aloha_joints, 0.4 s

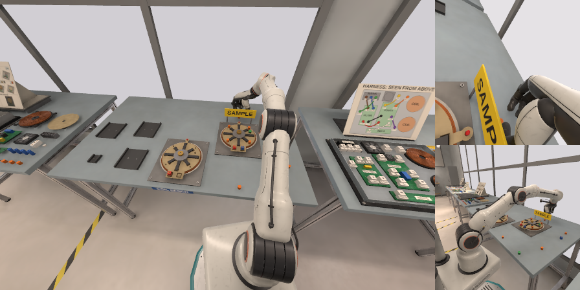R joints 17 52 49 14 67 -79, 847 -128 37, 0 0 -100, 86 51 0, 15, tips 24 41 154, 25 93 156, 9 62 106, -14 57 94, -30 55 85. Torso joints 424. Base. Head -8 47. Camera 22 144 631, 68 -10 -73, -14 -99 0
[0.304, 0.913, 0.848, 0.243, 1.163, -1.372, 0.11, 0.024, 0.041, 0.154, 0.025, 0.093, 0.156, 0.009, 0.062, 0.106, -0.014, 0.057, 0.094, -0.030, 0.055, 0.085, 0.424, 0.000, 0.000, 0.000, -0.140, 0.819]

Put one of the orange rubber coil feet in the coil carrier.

[0.304, 0.926, 0.880, 0.273, 1.119, -1.386, 0.11, 0.024, 0.041, 0.154, 0.025, 0.093, 0.156, 0.009, 0.062, 0.106, -0.014, 0.057, 0.093, -0.030, 0.055, 0.085, 0.424, 0.000, 0.000, 0.000, -0.138, 0.820]
